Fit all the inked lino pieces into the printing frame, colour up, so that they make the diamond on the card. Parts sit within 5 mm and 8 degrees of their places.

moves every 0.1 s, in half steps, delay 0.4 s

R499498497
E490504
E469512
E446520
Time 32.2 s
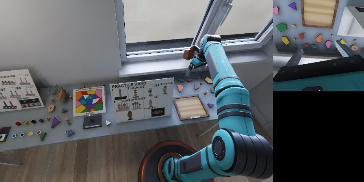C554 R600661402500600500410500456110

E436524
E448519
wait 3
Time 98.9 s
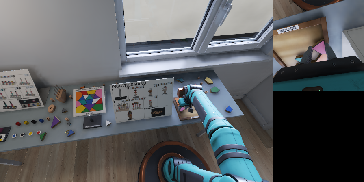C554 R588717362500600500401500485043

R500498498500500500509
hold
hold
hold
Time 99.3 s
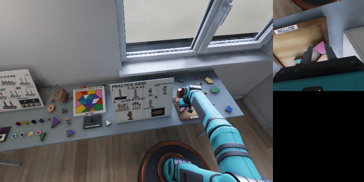C554 R588718362500600500401500485043

R500490500
R500474500
R500468498
hold
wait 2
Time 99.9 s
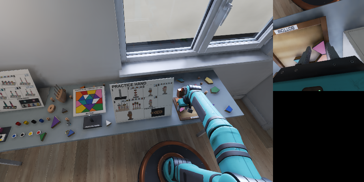C554 R588718362500600500401500485052

hold
R494470489
R487440478500498500503
R475402464500494500500
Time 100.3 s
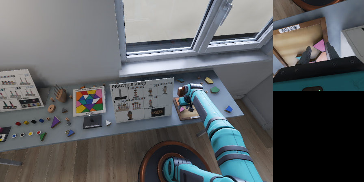C554 R588714362500600500401500485052

R463384452500488500500
R436394433500480500500
R412422415500472500500
R393462406500464500500
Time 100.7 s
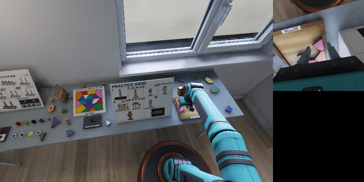C554 R586707359500600500401500484055

R385490407500458502500
R386508416499454502500
R389512426499452502500
R393514435499448502500
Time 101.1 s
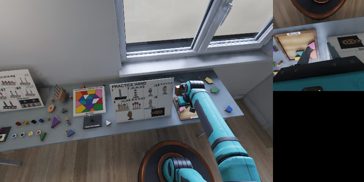C554 R573692347501600501405501470055

R392514443498444504500
R391516448498438503500
R386516454498432503500
R383516459499426501500
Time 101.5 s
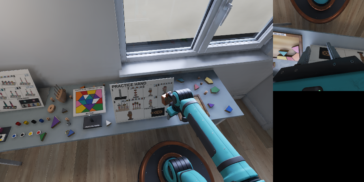C554 R554693334501600501416502445055

R378518464498422501500
R373518469498420501500
R370518477498418501500
R365516485497420503500
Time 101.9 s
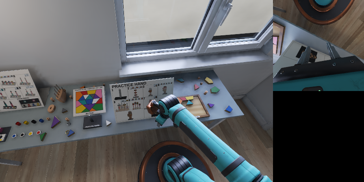C554 R535696326501600501443501418055

R362518493499422502500
R359518500498424502500
R354518508498428502500
R352518518498432502500
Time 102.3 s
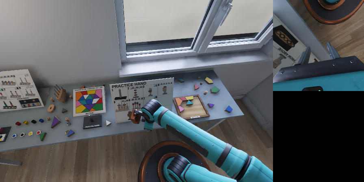C554 R514699321501600501486501401055

R346518528498440502500
R344518535499446502500
R346522542499456502500
R352528548499466502500
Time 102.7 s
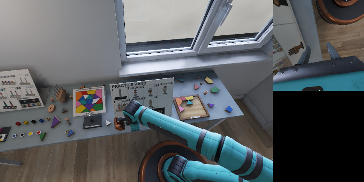C554 R493701322501600500524500403055

R373536550499478502500
R397542546
R429540537502494501500
R456532528
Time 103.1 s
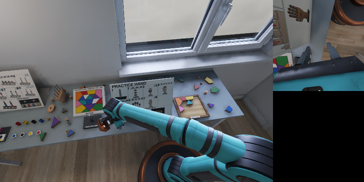C554 R467705328501600500552500414055

R478520517
R491508509
hold
hold
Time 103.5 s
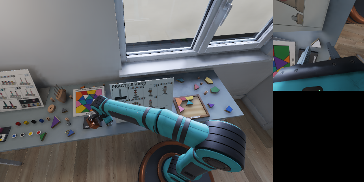C554 R450711335501600500558499419055

hold
hold
hold
R503498500
R506498499
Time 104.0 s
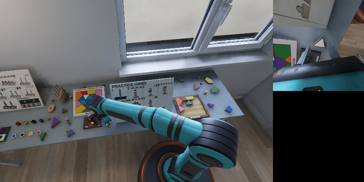C554 R448713337500600500558500419055

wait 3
R501510498
R501522498
R501528498
R503526500
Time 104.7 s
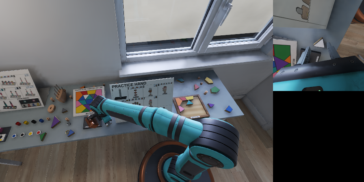C554 R449713337500600500558500419055

R503516500
R503510500
hold
hold
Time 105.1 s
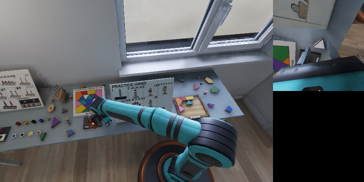C554 R449717337500600500558500419055

hold
R501498498499500502483
hold
hold
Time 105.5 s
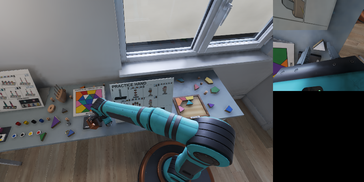C554 R449719337500600500558500419055

R503498500
R503492500
R503484500
R503468500
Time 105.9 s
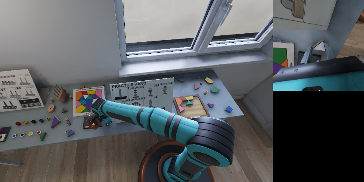C554 R449719337500600500558500419040

R503452500
R501450498
R501464498
hold
hold
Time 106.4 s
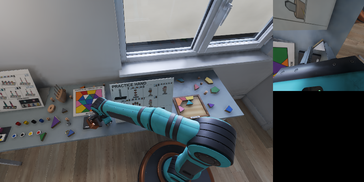C554 R449717337500600500558500419040

hold
R514472498500502500500
R532444496500504500500
R562418495500510500500
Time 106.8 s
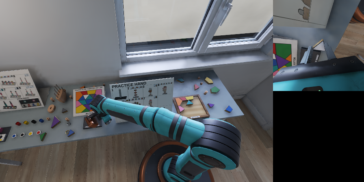C554 R449711337500600500558500419040

R593410497500516500500
R624420500500524500500
R647434505500528500500
R661450508500534500500
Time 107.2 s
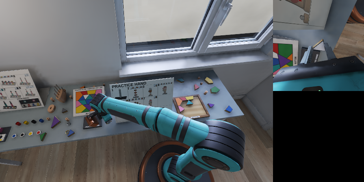C554 R451706337500600500557500418040

R664458512501538498500
R663462516501540498500
R661462519501544498500
R659462523501546498500
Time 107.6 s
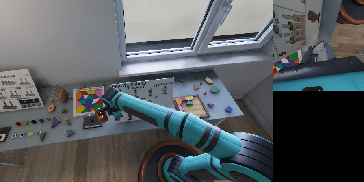C554 R475693337499600500544500410040

R657462527501550498500
R655462531500552498500
R653464534500554498500
R650464538500554496500
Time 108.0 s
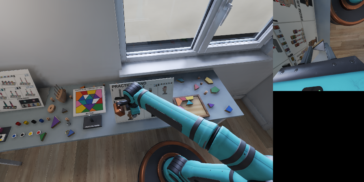C554 R502686340499600500520500402040

R647464542502556496500
R646462545502558496500
R645462548502558498500
R644462553501558498500
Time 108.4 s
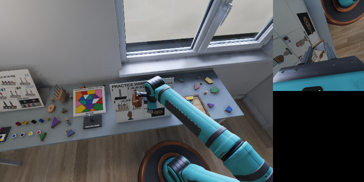C554 R525681345498600499493499400040

R643464557501558497500
R642470561500556496500
R644480564500554496500
R640508568499552496500
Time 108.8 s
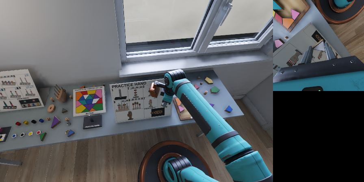C554 R552674354498600500457499410040

R636540567500548497500
R616586560500540497500
R595618550500530497500
R573642540500522497500
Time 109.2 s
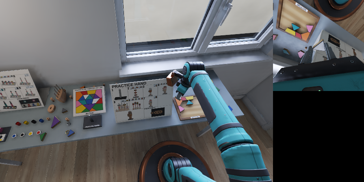C554 R572670363499600500434499425040

R557644534501516498500
R544632528501512498500
R534610522501510498500
R521582515
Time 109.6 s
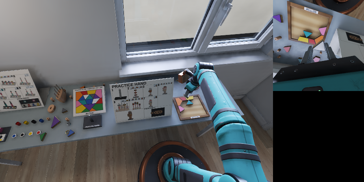C554 R592687374499600499418499443040

R514556511
R507532504503502499500
hold
hold
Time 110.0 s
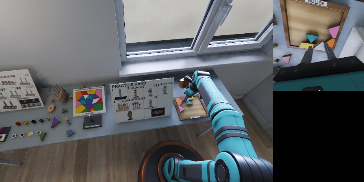C554 R599707378500600499414499449040

hold
hold
hold
hold
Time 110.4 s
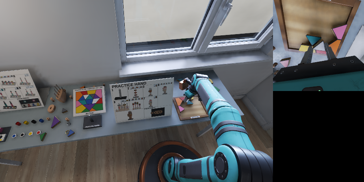C554 R600712379500600500414500450040

R498498496
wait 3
R499502497
R499506497
R499510497
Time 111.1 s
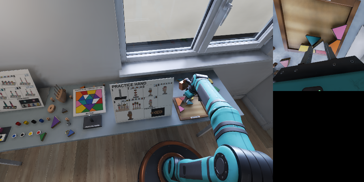C554 R599712378500600500414500450040

R499514497
R499516497
R501518498
R503514499
hold
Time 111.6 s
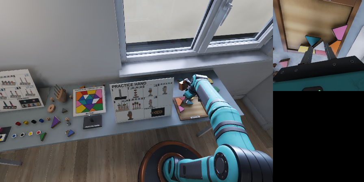C554 R599713378500600500414500450040

R502502501
hold
hold
R499498497
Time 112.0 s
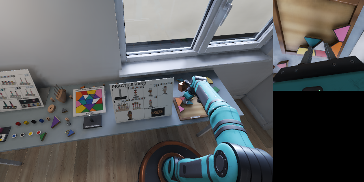C554 R600716378500600500414500450040

R499498497500500500509
hold
hold
hold
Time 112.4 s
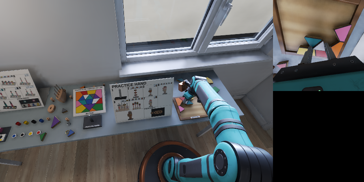C554 R600717379500600500414500450040

R499496497
R499488497
R499482497
R501482498
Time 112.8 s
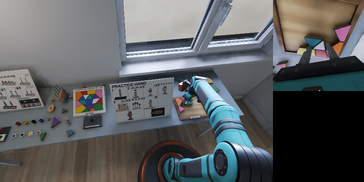C554 R600717379500600500414500450049

hold
hold
hold
R491472488500498500500
R483442478500498500509
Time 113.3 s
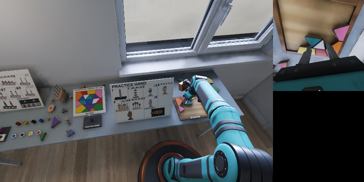C554 R600715378500600500414500450049

R470404464500496500500
R461380456500494500500
R449364449500492500500
R435360442500490500500
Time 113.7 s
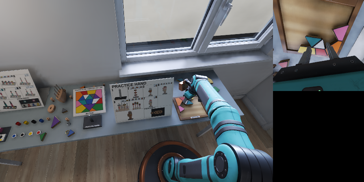C554 R599713378500600500414500449049

R413388429500488500500
R389424414500484500500
R373468405499484502500
R367496404499482502500
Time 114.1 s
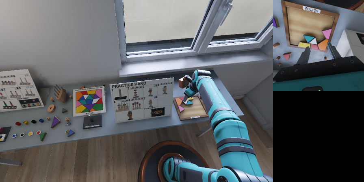C554 R593693371500600500416500446058

R370516410499482502500
R372522417499482502500
R376524423499484502500
R379524429500484503500
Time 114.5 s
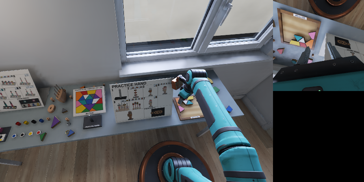C554 R574681357501600500421501439058

R381522434500486503500
R383522437499486504500
R381522440497486503500
R378524445497486503500
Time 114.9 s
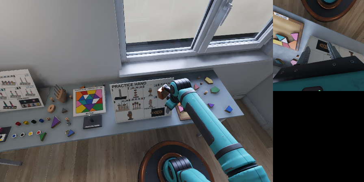C554 R550685342501600501428501431058

R372524447499488501500
R367524446500490503500
R357526446500492503500
R350526447500494503500
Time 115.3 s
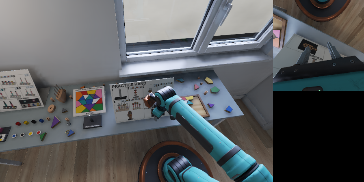C554 R530688332501600500434501425058

R340528452
R333528453
R330530458
R326530463
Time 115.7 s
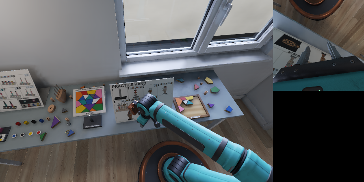C554 R507692323501600501438501421058

R326530469497498502500
R325530474497496502500
R326530478500492503500
R325530482500490503500
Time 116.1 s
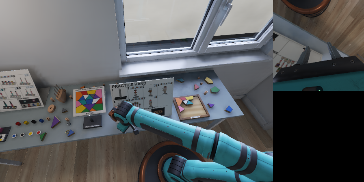C554 R483697317501600501439501421058

R326530488500490503500
R325530493500490503500
R326530499498490501500
R326530504499492503500
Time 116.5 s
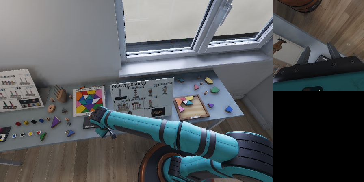C554 R454701313501600500441501419058

R330530511499492503500
R338528513
R357526516
R379522517500498500500
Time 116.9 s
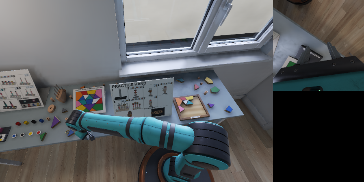C554 R421707312501600500446500416058

R412518516
R437512515
R464506510
hold
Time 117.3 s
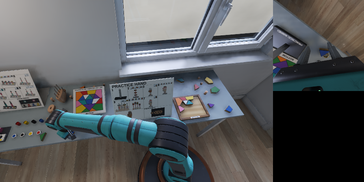C554 R398711314500600500448500414058

hold
hold
hold
hold
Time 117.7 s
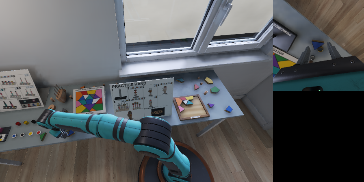C554 R387713316501600500449500414058

R504496500
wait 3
R503510501
R503520501
R503528501
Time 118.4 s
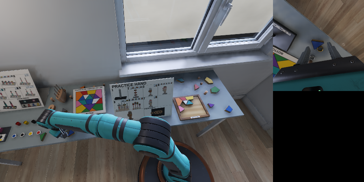C554 R387713317501600500449500414058

R502524499
R502518499
hold
R502504499
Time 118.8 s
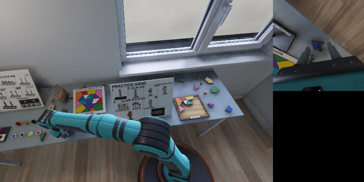C554 R388716317501600500449500414058

hold
R502498499501500502483
hold
hold
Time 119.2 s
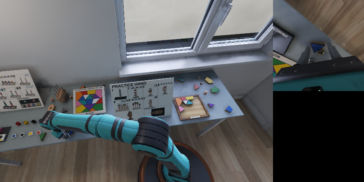C554 R388719317501600500449500414058

hold
R503492498
R503482498
R503466498
